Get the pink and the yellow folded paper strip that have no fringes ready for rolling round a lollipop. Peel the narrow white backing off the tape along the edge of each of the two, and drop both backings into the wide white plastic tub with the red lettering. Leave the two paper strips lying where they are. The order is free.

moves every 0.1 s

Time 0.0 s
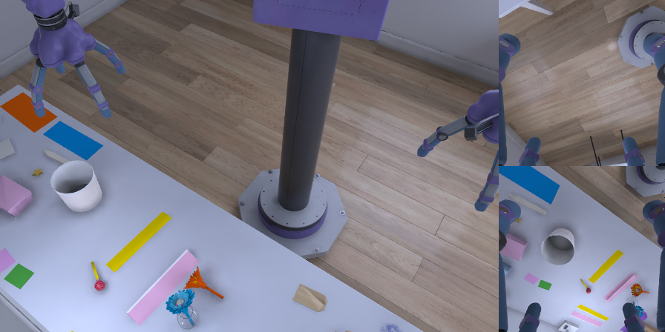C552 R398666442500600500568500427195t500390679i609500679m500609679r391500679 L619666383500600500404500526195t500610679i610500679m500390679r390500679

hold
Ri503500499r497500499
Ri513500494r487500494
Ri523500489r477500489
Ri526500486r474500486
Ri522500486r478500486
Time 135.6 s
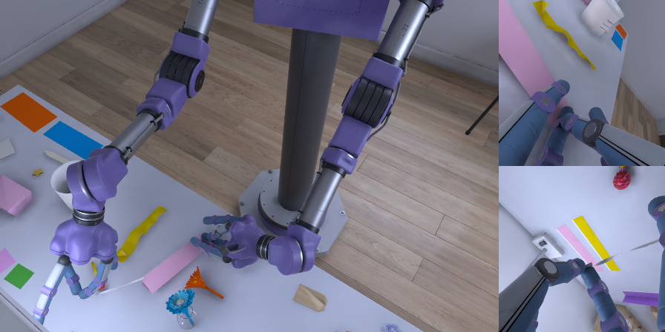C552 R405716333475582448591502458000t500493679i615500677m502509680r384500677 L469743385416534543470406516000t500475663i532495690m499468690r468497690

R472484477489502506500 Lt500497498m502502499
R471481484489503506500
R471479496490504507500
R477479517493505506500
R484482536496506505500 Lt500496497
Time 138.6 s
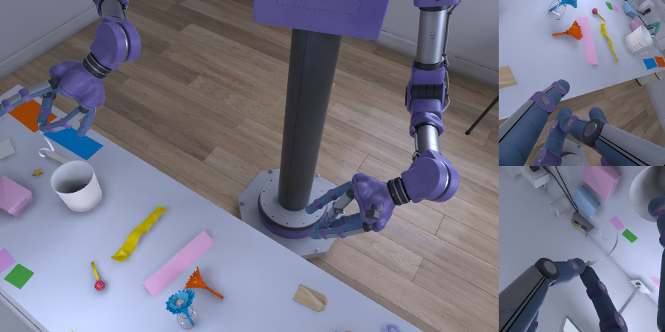C552 R378675422427557463556520420000t500493679i615500677m500509680r384500677 L540711375415553496447415498000t500473661i532495690m499464690r468497690

Lt500499499m500504499
Lm500504499
hold
Lt500499499
hold
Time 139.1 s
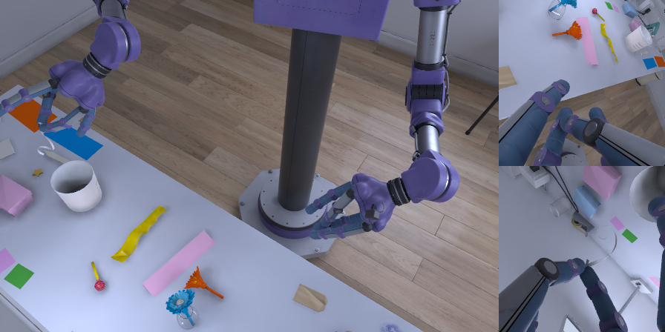C552 R378675422427557463556520420000t500493679i615500677m500509680r384500677 L540711375415553496447415498000t500474662i532495690m499465690r468497690

hold
Lt500496496
hold
hold
Lt500498498
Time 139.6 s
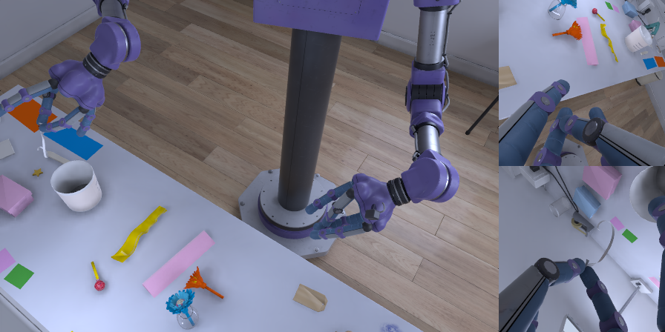C552 R378675422427557463556520420000t500493679i615500677m500509680r384500677 L540711375415553496447415498000t500473661i532495690m499465690r468497690

hold
Lm500502499
hold
hold
hold
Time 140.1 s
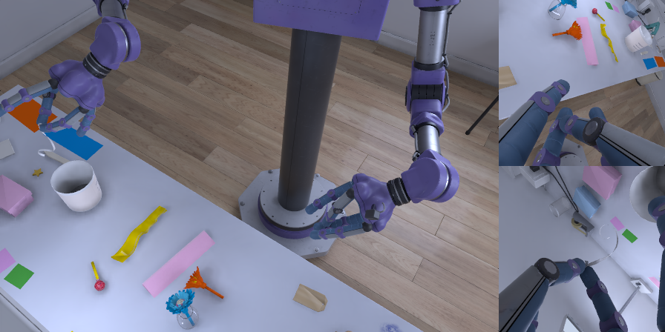C552 R378675422427557463556520420000t500493679i615500677m500509680r384500677 L540711375415553496447415498000t500473660i532495690m499465689r468497690

hold
Lm500506499
Lt500497498
Lm500502500
Lt500499499
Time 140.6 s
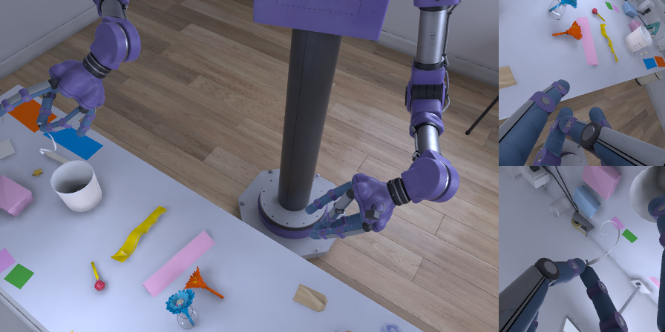C552 R378675422427557463556520420000t500493679i615500677m500509680r384500677 L540711375415553496447415498000t500472661i532495690m499465690r468497690

Lt500499498
Lm500501500
Lt500500499
Lt500500501
Lt500499499m500503499
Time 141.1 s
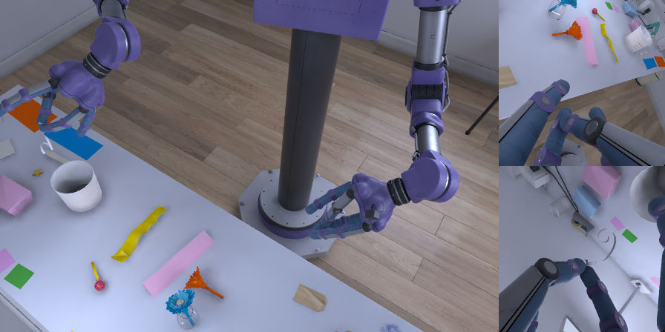C552 R378675422427557463556520420000t500493679i615500677m501509680r384500677 L540711375415553496447415498000t500474662i532495690m499464690r468497690

Lt500498499m500504499
hold
Lt500498499m500502500
hold
hold
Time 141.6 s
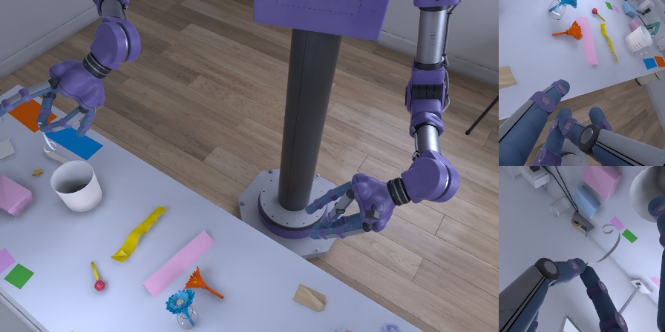C552 R378675422427557463556520420000t500493679i615500677m501509680r384500677 L540711375415553496447415498000t500472661i532495690m499463691r468497690

Lt500499499m500504499
hold
Lt500498498m500504499
Lm500503499
Lm500502500
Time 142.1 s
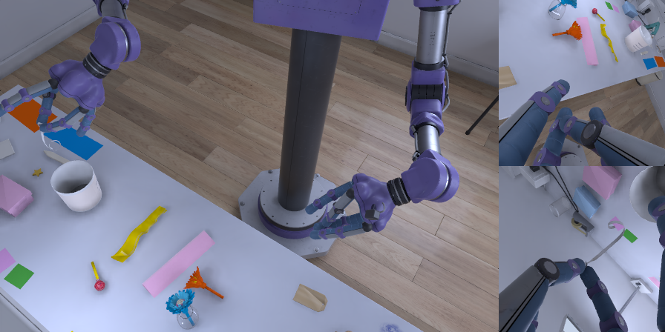C552 R378675422427557463556520420000t500493679i615500677m501509680r384500677 L540711375415553496447415498000t500472661i532495690m499464690r468497690

hold
hold
Lm500504499
hold
hold
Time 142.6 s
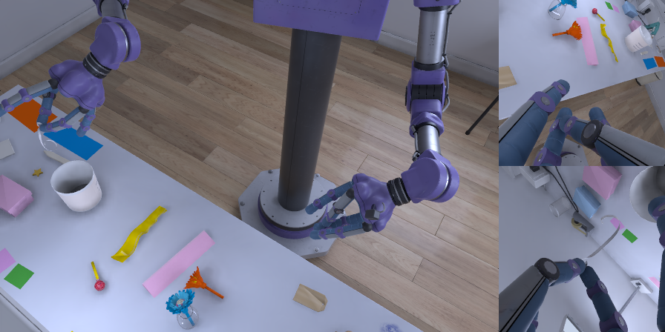C552 R378675422427557463556520420000t500493679i615500677m501509680r384500677 L540711375415553496447415498000t500472661i532495690m499464690r468497690

hold
hold
hold
Lm500502499
hold
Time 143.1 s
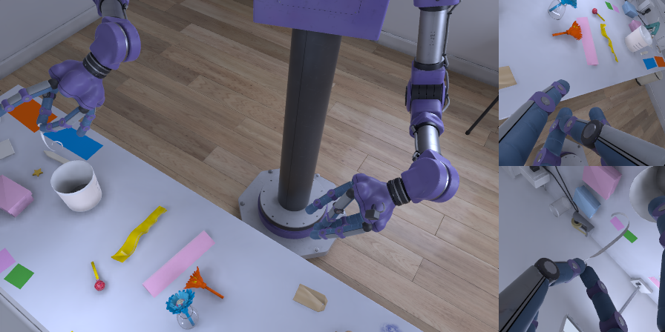C552 R378675422427557463556520420000t500493679i615500677m501509680r384500677 L540711375415553496447415498000t500472661i532495690m499464690r468497690

Lt500499498m500501500
Lt500499498m500499500
Lt500500499
Lt500499499m500501500
Lm500506499
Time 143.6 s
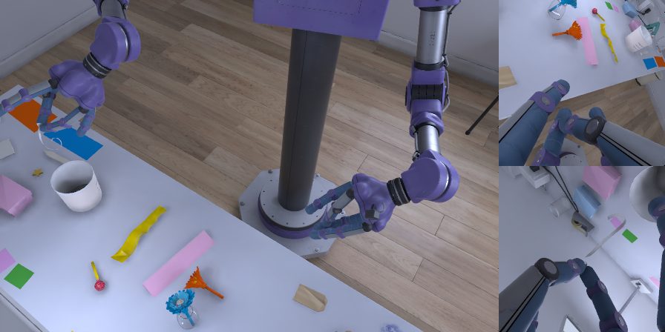C552 R378675422427557463556520420000t500493679i615500677m501509680r384500677 L540711375415553496447415498000t500472660i532495690m499463690r468497690

Lt500498499m500507499
Lm500502500
Lm500502500
Lt500499499m500503499
Lt500499499m500505499
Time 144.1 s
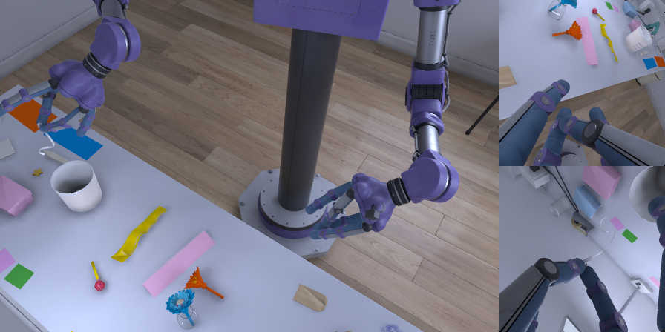C552 R378675422427557463556520420000t500493679i615500677m501509680r384500677 L540711375415553496447415498000t500472660i532495690m499464690r468497690

Lm500504499
Lt500499499m500502500
Lm500503499
hold
Lt500500499
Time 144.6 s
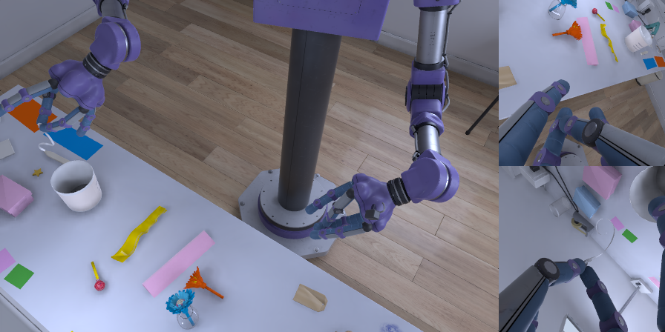C552 R378675422427557463556520420000t500493679i615500677m501509680r384500677 L540711375415553496447415498000t500472660i532495690m499465690r468497690

Lm500501500
Lt500498498m500501500
Lt500497498
hold
hold
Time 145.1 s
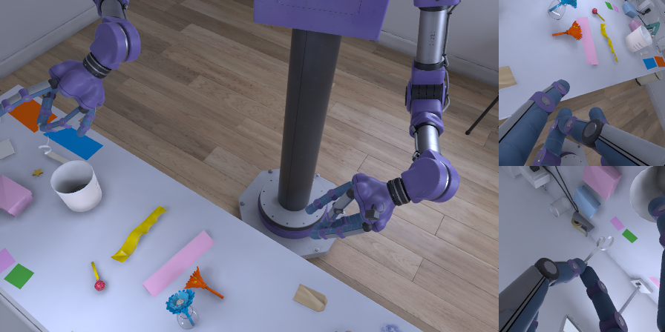C552 R378675422427557463556520420000t500493679i615500677m500509679r384500677 L540711375415553496447415498000t500471660i532495690m499463690r468497690

Lt500499499
hold
hold
hold
hold
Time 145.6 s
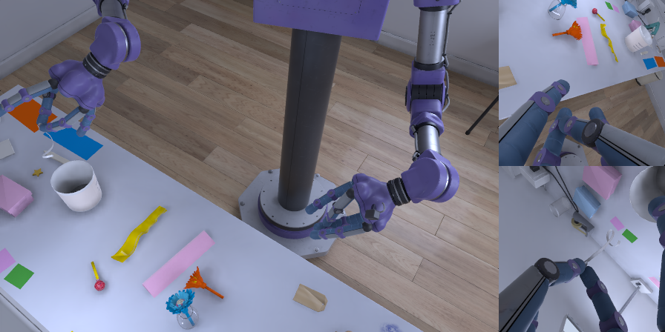C552 R378675422427557463556520420000t500493679i615500677m500509679r384500677 L540711375415553496447415498000t500472660i532495690m499463690r468497690

hold
hold
hold
hold
hold
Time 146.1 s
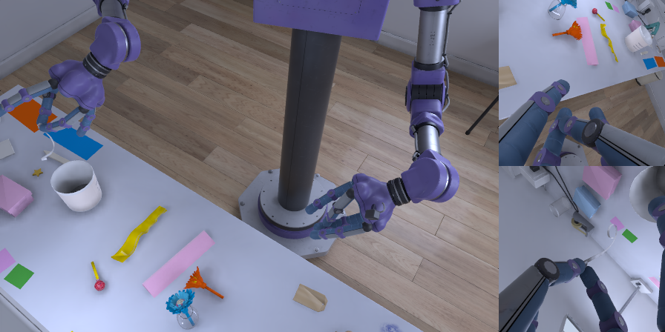C552 R378675422427557463556520420000t500493679i615500677m500509679r384500677 L540711375415553496447415498000t500472660i532495690m499463690r468497690

hold
hold
hold
hold
hold
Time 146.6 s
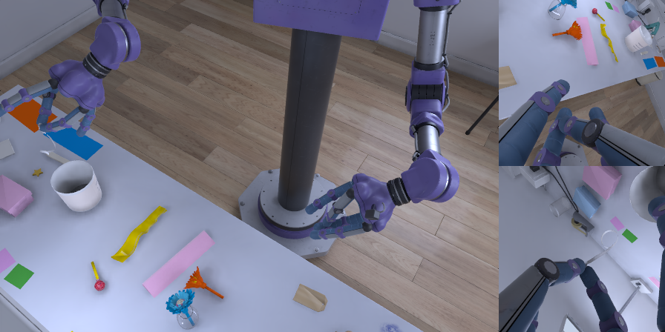C552 R378675422427557463556520420000t500493679i615500677m500509679r384500677 L540711375415553496447415498000t500472660i532495690m499463690r468497690

hold
hold
hold
hold
hold
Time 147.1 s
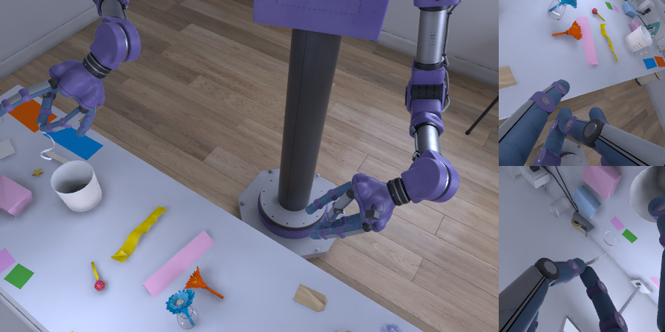C552 R378675422427557463556520420000t500493679i615500677m500509679r384500677 L540711375415553496447415498000t500472660i532495690m499463690r468497690

hold
hold
hold
R501514501501500499500
R502529502502500497500
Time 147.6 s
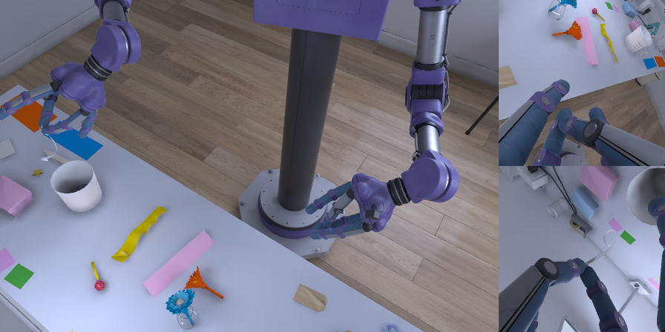C552 R378679422428559464556520420000t500493679i615500677m501509679r384500677 L540711375415553496447415498000t500472660i532495690m499463690r468497690

R503542502503500495500
R504550502503500494500
R503553502503500494500
R501552502503500494500
R500550500503500494500
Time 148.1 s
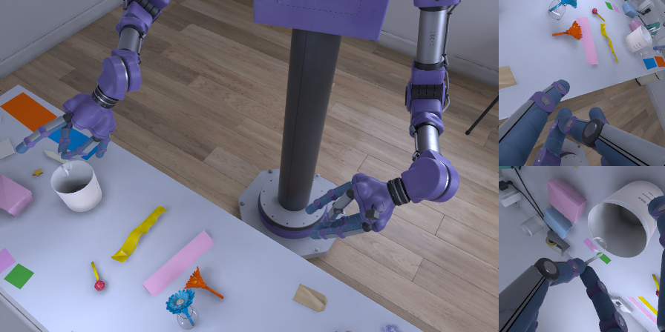C552 R379706423435568468558518421000t500493679i615500677m501509679r384500677 L540711375415553496447415498000t500472660i532495690m499463690r468497690

R500547500502500494500
R500538500502500495500
R500528500502500497500i501500500
R501515500t500503497i508500496m499493494r492500496
Rt500490499i517500491m499507498r480500488
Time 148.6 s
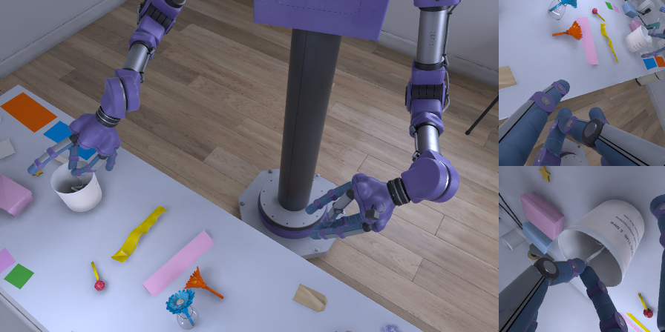C552 R380722423439573470559517421000t500492678i619500675m500509679r380500676 L540711375415553496447415498000t500472660i532495690m499463690r468497690

Rt500487499i522500487m499517500r479500488
Rt500482501i520500487m500519501r484500489
Ri515500488m500514502r486500489
Rm500506501
Rt500498500
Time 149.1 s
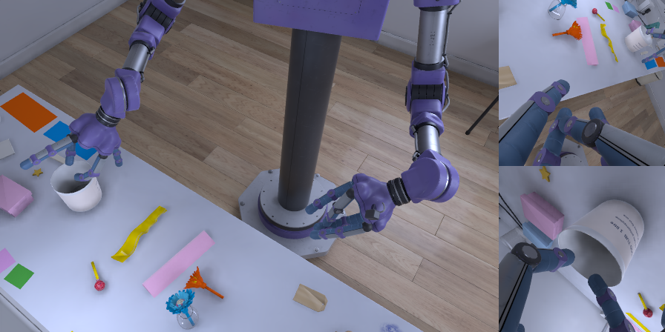C552 R380722423439573470559517421034t500473679i644500659m500527679r355500659 L540711375415553496447415498000t500472660i532495690m499463690r468497690

hold
hold
hold
hold
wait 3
R510493494
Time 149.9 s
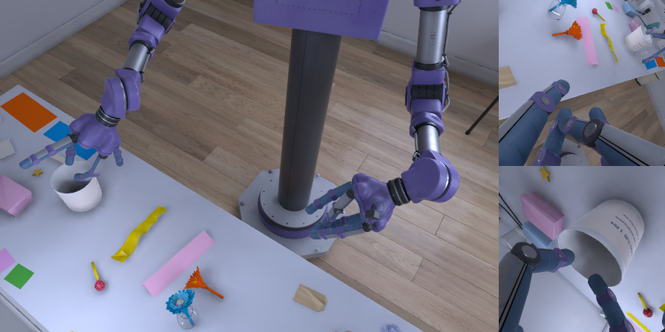C552 R380722423439573470559517421034t500473679i646500657m500527679r354500658 L540711375415553496447415498000t500472660i532495690m499463690r468497690

R521487488500501499500t500501500m500499500
R532488482499504496500t500503499i498500502m500495498r502500502
R538494479497508492500t500504500i501500500m500495500r500500499
R542502476496513488500t500504500r500500499
R544509476496516486500t500503501m500497501r499500499
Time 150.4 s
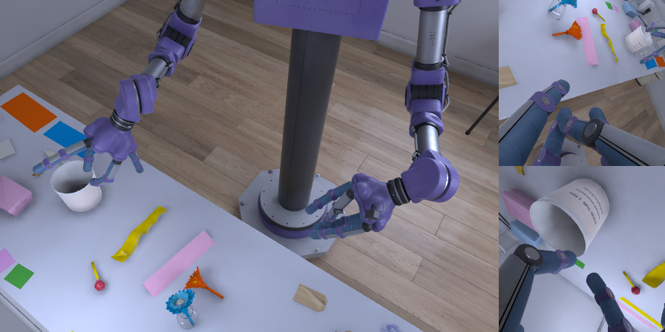C552 R397718414444579473551507415026t500477678i647500657m500523679r355500658 L540711375415553496447415498000t500472660i532495690m499463690r468497690

R546514475496518485500t500504500m500496500
R548516475496519484500t500501500m500498499
R550516474497521484500t500504498i497500502m500493497r504500504
R550516473498521484500t500504500i499500500m500496500r500500501
R550515472499521485500
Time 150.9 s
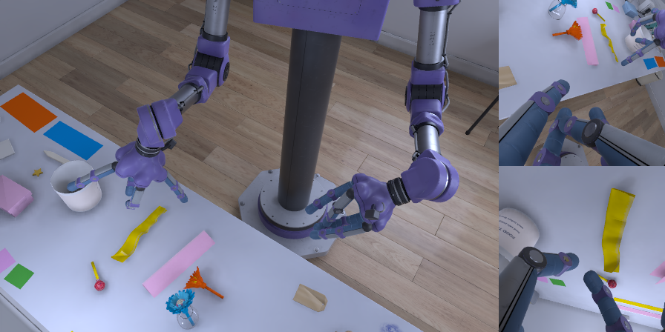C552 R423727400461591485517491402015t500482678i644500659m500516678r355500659 L540711375415553496447415498000t500472660i532495690m499463690r468497690

R550516473499522485500t500502501
R550516473500523486500t500502499i499500501m500496498r501500500
R549516474501523487500t500499500i501500500m500499500r499500499
R549515474502523487500t500501500r498500498
R548515474503522488500t500500501m500502501r497500497
